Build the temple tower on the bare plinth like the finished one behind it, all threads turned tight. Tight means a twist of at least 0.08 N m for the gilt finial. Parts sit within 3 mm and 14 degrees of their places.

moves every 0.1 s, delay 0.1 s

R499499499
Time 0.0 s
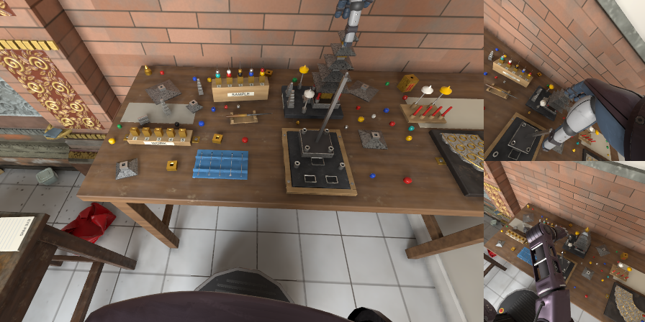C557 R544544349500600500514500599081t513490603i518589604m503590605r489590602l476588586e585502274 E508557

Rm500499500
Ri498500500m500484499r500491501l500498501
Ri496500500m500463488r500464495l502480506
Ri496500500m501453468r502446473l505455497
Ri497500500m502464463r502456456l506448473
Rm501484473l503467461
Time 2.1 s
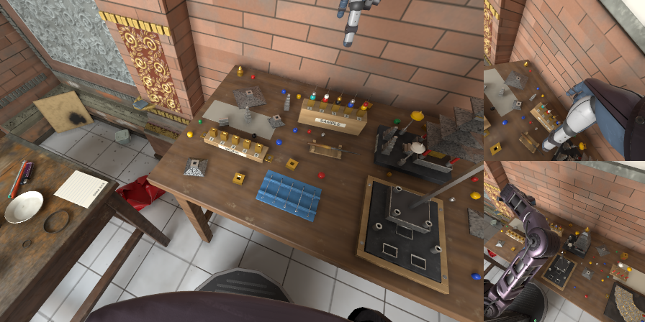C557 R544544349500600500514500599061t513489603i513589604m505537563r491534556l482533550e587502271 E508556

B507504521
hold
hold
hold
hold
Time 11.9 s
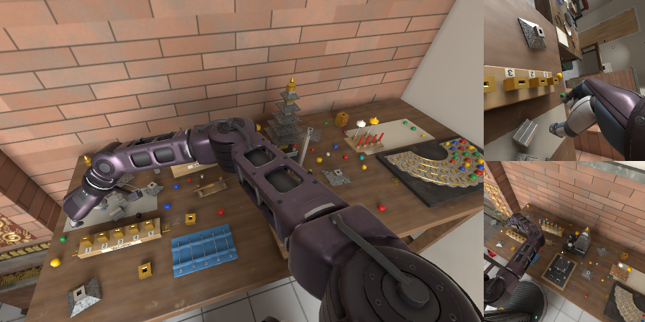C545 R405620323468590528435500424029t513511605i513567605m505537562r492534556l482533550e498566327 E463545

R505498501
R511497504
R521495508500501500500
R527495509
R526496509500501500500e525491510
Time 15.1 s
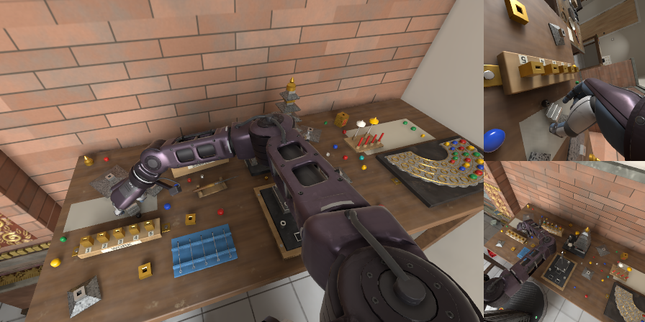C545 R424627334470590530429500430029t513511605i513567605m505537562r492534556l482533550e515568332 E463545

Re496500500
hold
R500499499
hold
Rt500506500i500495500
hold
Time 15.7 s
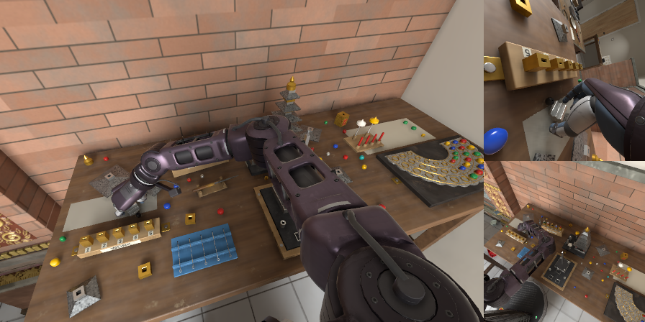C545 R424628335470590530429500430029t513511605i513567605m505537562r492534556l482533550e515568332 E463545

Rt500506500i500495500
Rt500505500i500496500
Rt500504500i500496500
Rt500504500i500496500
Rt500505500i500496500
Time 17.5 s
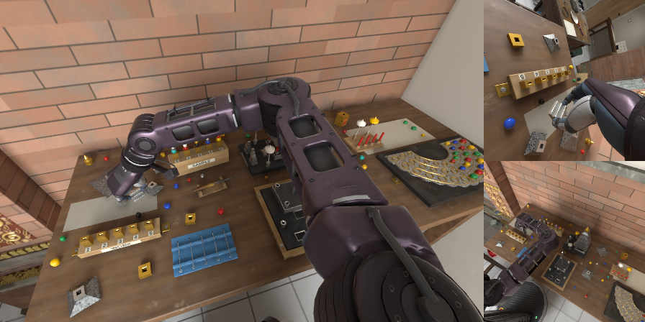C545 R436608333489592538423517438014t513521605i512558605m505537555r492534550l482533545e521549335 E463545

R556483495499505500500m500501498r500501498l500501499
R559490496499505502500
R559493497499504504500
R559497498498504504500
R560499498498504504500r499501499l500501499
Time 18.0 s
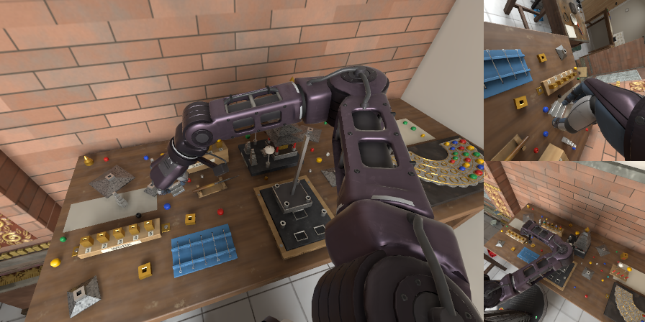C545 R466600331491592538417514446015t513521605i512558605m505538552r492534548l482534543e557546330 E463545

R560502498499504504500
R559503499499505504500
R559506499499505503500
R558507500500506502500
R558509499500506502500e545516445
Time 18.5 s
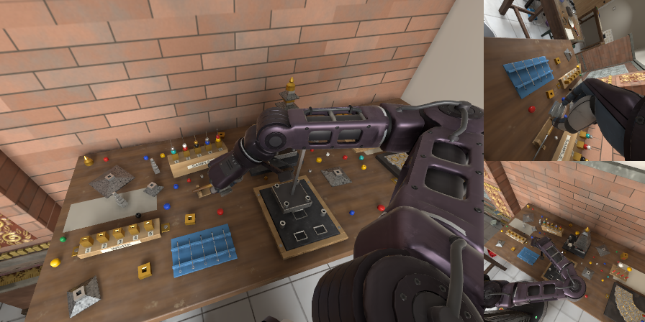C545 R496602331487592537412507453015t513521605i512558605m505538552r491535547l482535542e586554309 E463545

R557510499500506502500e540518442
R556512498500506502500
R556514498500507502500
R554518498500507502500
R550521498500507502500e513512451
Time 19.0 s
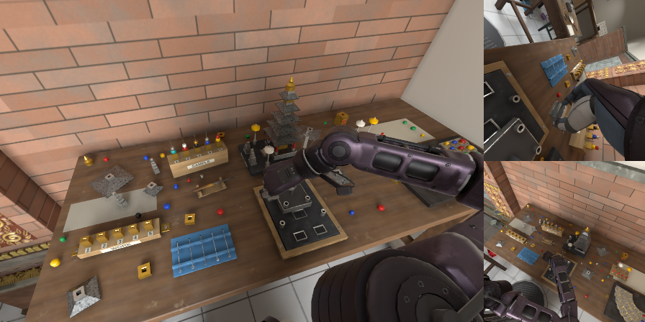C545 R521607330487591539408503462015t513521605i512558605m505538552r491535547l482535542e600560286 E463545

R538525499500506502500e507513464
R525526500500505502500
R512525501
R504520500
R499512500
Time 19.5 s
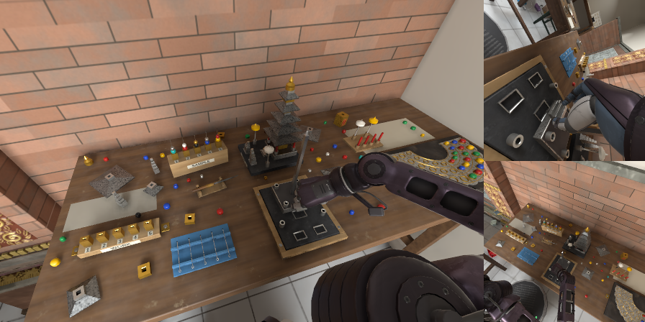C545 R539620330487591540404499471015t513521605i512558605m505538552r491535547l482535542e604565270 E463545

hold
hold
hold
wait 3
R498500501
hold
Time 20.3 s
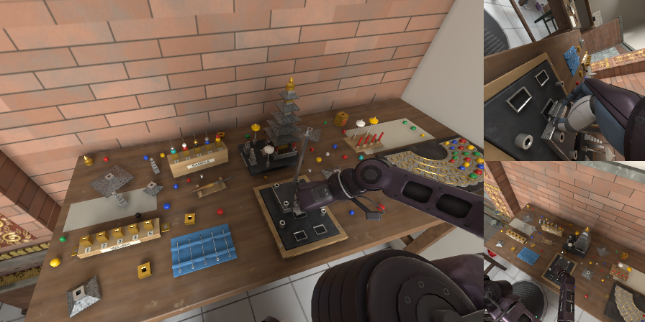C545 R539622330488591540404500471015t513521605i512558605m505538552r491535547l482535542e604565270 E463545

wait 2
R499500499
R500501499499500499500
R500502498498500498500
R500503499497500498500
R499502499498500498500
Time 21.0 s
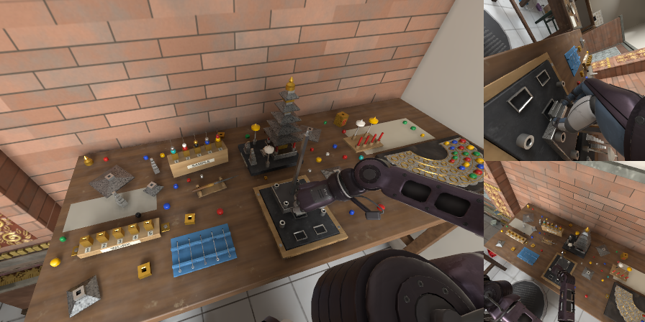C545 R539622330489592539404501471015t513521605i512558605m505538552r491535547l482535542e604565271 E463545

hold
R498501499t500513496i502488497r500501500
R499504500
R499505500
R499505500
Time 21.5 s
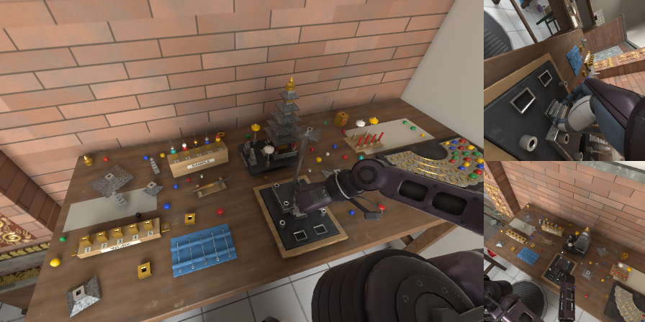C545 R539624330490592537404502471015t512521604i512559605m505538552r491536547l482535542e604564272 E463545

hold
hold
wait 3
Rt501506499i501494499
Rt500499500i500499500
Rt500498500i500502500
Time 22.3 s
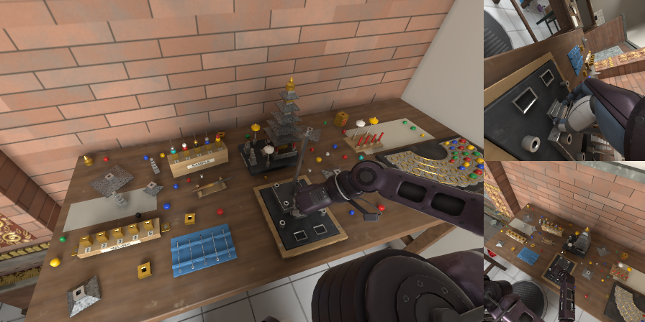C545 R539625329490592538404502471015t512521604i512559605m505538552r491536547l482535542e604564273 E463545

Rt500496500i500504500
Rt500491500i500509500m500499502r500500501l500500501
Rm500500505r500497503l501498504
Ri500504500m500500506r500498505l500499503
Rt501498500m500500505r500499503l501498505
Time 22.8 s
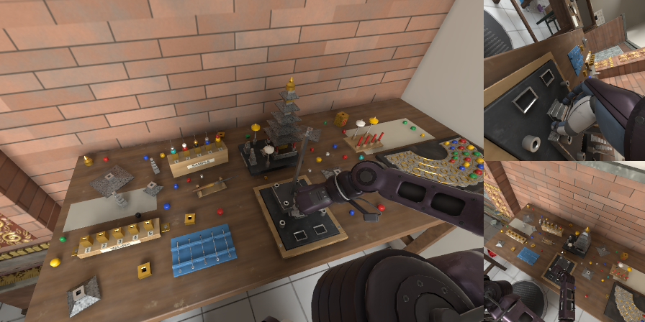C545 R539625329490592538404502471027t512513604i512567605m505537554r491535548l482535544e604564273 E463545

R499496498t501500500m500500504r500500502
R500489496m500499504r500501503l501499503
R499481493500499500500t500506500i500490500r500500504l500500502
R496476491501497500500t500510500l500500502
R486474491501494501500t501505500i501496500l500500501e501500497
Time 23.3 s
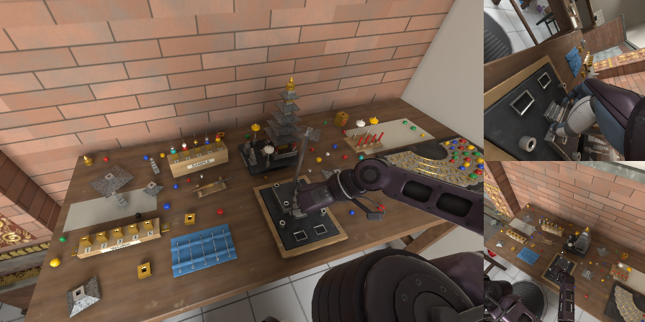C545 R539620328490592538405502470024t512513604i512563605m505536562r492534554l482533549e604563269 E463545

R472475493501491502500t500503500i500497500
R457477496501488502500i500499500
R448481498501487502500t500504499i500494499
R443482500501487502500t500503500i500498500
R442483501501488502500t500503500i500496500
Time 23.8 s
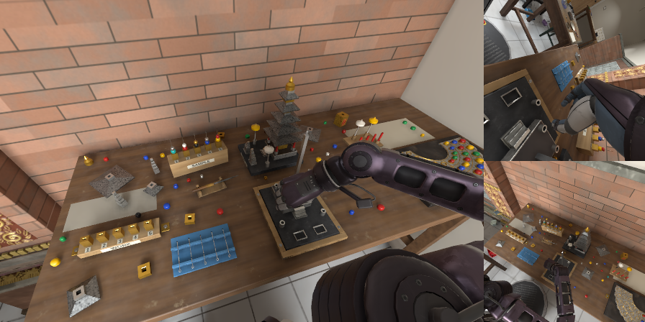C545 R524609325482591537410500456016t513519604i513558605m505536562r492534555l482533550e602561280 E463545

R441483502501488501500i500501500
R442483502501489500500t500503499i500496499
R442484503501489500500t500500501i500502500
R442486503501490499500t500499500
R441487504501490499500e446480547
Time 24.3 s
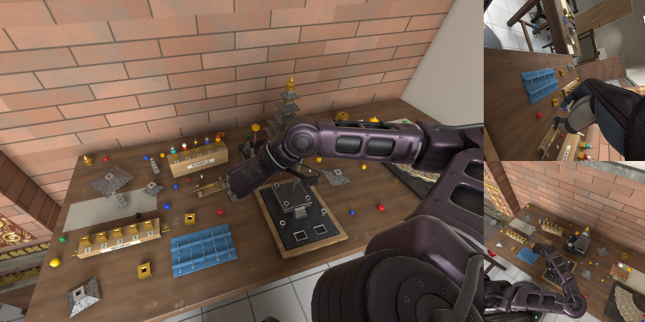C545 R496601326474590534421500439011t513522604i513555605m505536562r492534555l482533550e587554309 E463545

R440489505501491498500e442479542
R440491507501491497500e437481536
R440495508501492496500e436483529
R440498508500492496500
R441501509501493497500
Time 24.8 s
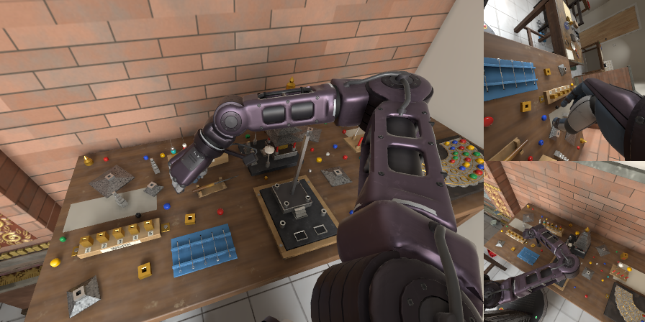C545 R466596329473591530432504427014t513521604i513557605m505536562r492534555l482533550e557544329 E463545

R441504509501493498500
R443508509501493500500
R444512510500493501500
R444517510499493503500e445519498
R448522510499493504500
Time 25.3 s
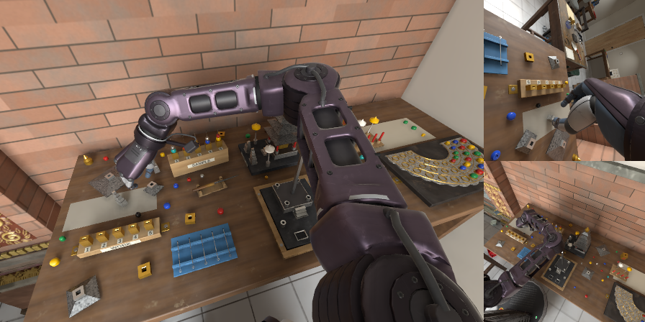C545 R438598334473592527442507419014t513521604i513557605m505536562r492534555l482533550e526545335 E463545

R454527510499493506500
R466528509499494505500
R479525508499496504500
R491517505
hold
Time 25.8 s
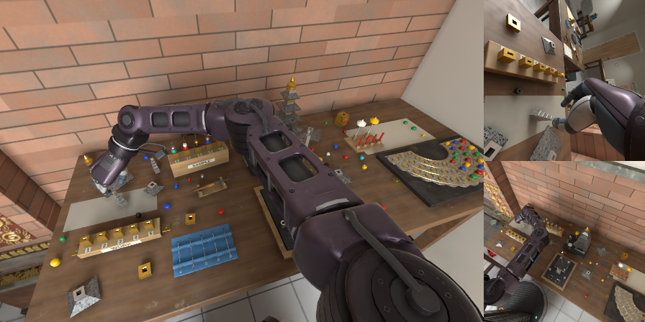C545 R417611339464591521451500413014t513521604i513557605m505536562r492534555l482533550e504559331 E463545

R500502500
hold
hold
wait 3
R501499498
hold
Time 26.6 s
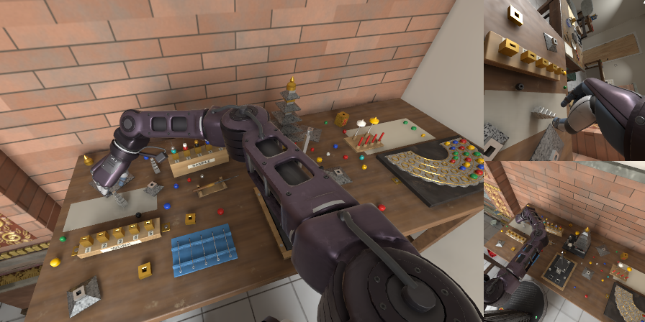C545 R416613339463591521451500413014t513521604i513557605m505536562r492534555l482533550e503561330 E463545

R501499498
hold
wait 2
R497505499
R495511500
R493516501500499500500
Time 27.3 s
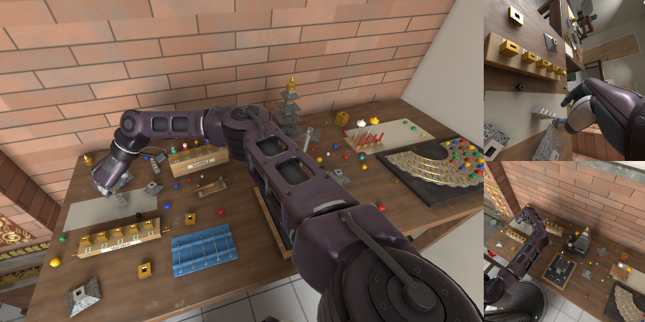C545 R416614339463591521451500413014t513521604i513557605m505536562r492534555l482533550e502562330 E463545

R493517502
R494515502
R495511501
R497505500
hold
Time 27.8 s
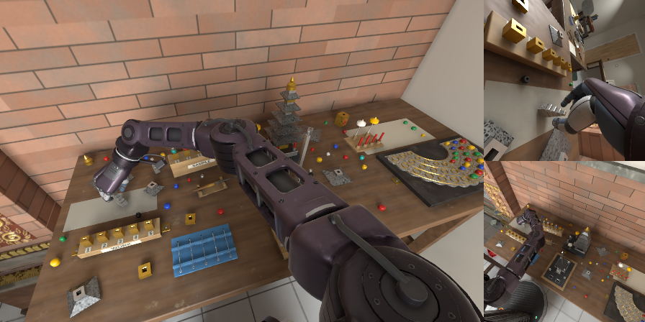C545 R413621341463591520452500413014t513521604i513557605m505536562r492534555l482533550e497567327 E463545

hold
Rt500504500i500496500
hold
Rt500504500i500496500
Rt500504500i500495500
hold
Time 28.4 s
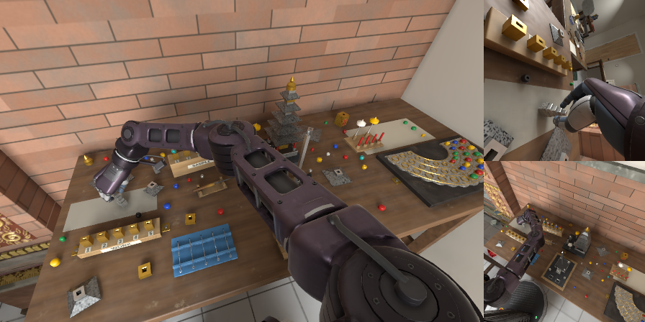C545 R413621341463591520452500413008t513524604i513554605m505536562r492534555l482533550e497567327 E463545

Rt500503500i501495500
Rt500503500i501495500
Rt500503500i501495500
Rt499500500i500498500
Rt500504499i500495498
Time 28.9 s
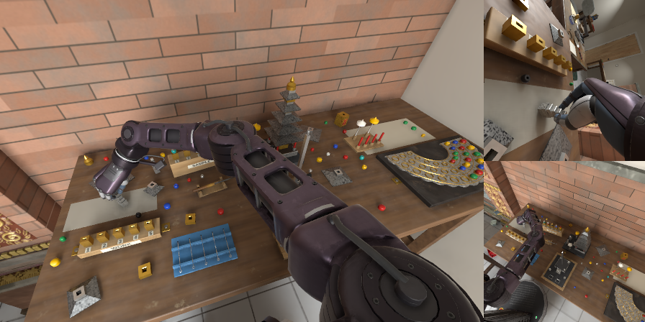C545 R413621341463591521451500413002t513528604i514548606m505536562r492534555l482533550e497567327 E463545

R500499499t501507498i501493497m500500497r500500497l501500498
R500494499
R501486499t501509498i501493498e504489503
R504477496m500500497r500500498l501500498e509482507
R509471492r500500498
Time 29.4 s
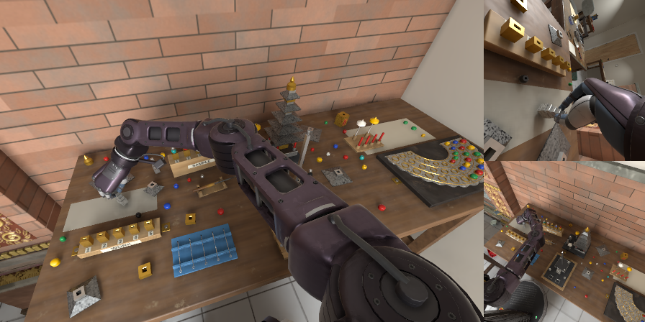C545 R413619341463591520451500413001t513528604i514547605m505536559r492534553l483533548e498565327 E463545

R516465487m500500497r500500498l500500498
R523461482
R527458480500499499500m500500498r500501498l500501498
R528458478e532471508
R528460478e532471505
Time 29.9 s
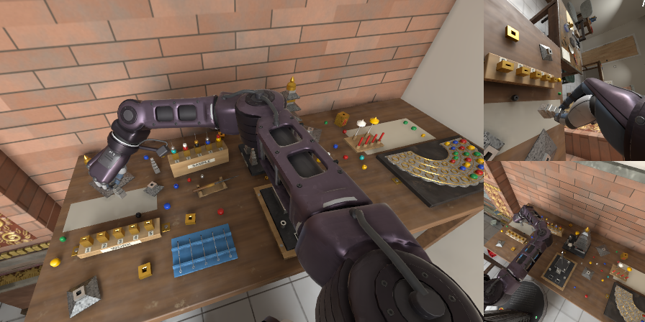C545 R422602334463591521452500413000t513529605i513547606m505537556r492534550l482533546e511553333 E463545

R529462477m500501499r500501499l500501499e533473503
R529464478e532477501
R526469480499500500500e529481499
R520477485e522488499
R514484489500501501500e516492499
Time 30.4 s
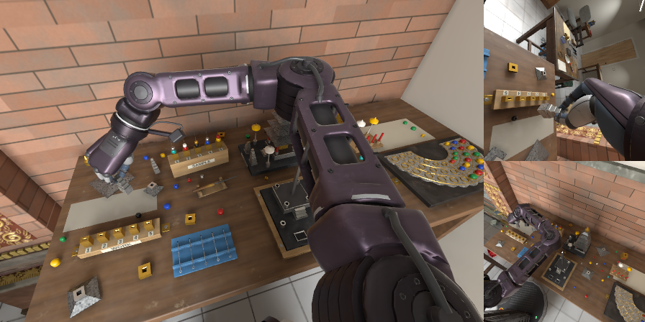C545 R437583324463591521452500412001t513529605i513547606m505538555r492535549l482534544e528539334 E463545

R507492494
hold
hold
hold
hold
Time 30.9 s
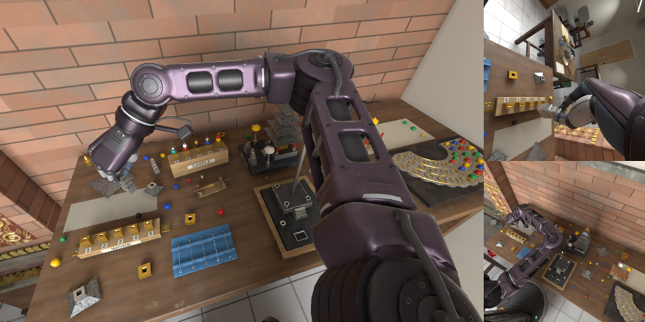C545 R440580322462590521451500413001t513529605i513547606m505538555r492535549l482534544e531539334 E463545

hold
B499496499
B499489497
B498479495
B497471492
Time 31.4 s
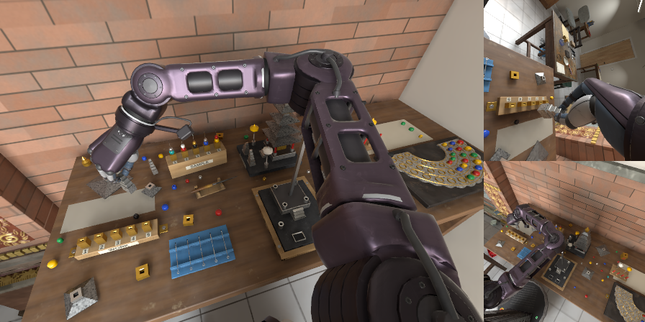C545 R440580322463590521451500413001t513529605i513547606m505538555r492535549l482534544e531539334 E463545

B495463490
B495457489
B494450488
R500499499 B494445486
B493440484
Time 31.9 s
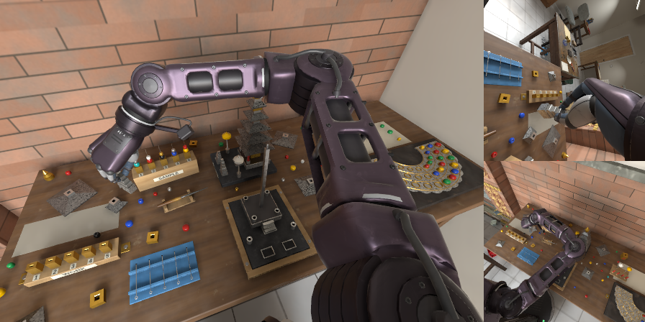C545 R440581322463590521451500413001t513529605i513547606m505538555r492535549l482534544e528539333 E463545

B492438484
B492435483
B492435483
B492435483
B492436484
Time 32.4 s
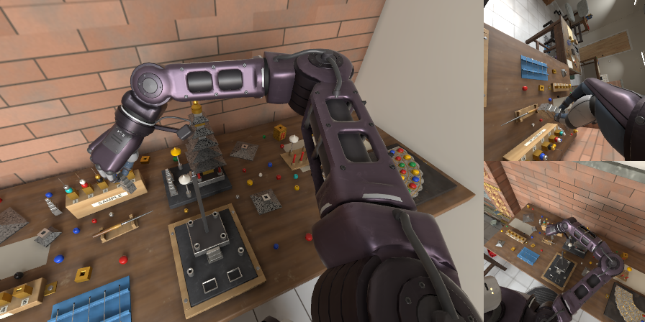C545 R440580322463590521451500413001t513529605i513547606m505538555r492535549l482534544e527539332 E463545

B492439484
B493442485
B494448487
B495454488
B495460489
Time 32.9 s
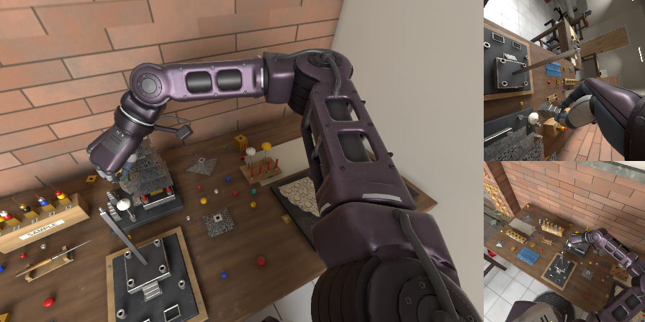C545 R439580322462590521451500413001t513529605i513547606m505538555r492535549l482534544e527539332 E463545

B496467491
B497475494
B498483496
hold
hold
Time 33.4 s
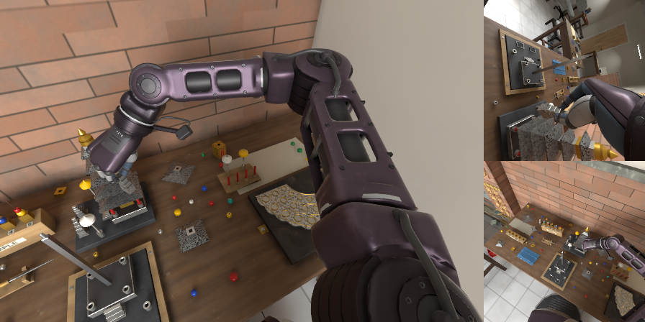C545 R439580322462590521451500413001t513529605i513547606m505538555r492535549l482534544e529539333 E463545

hold
hold
hold
Rt500507497
hold
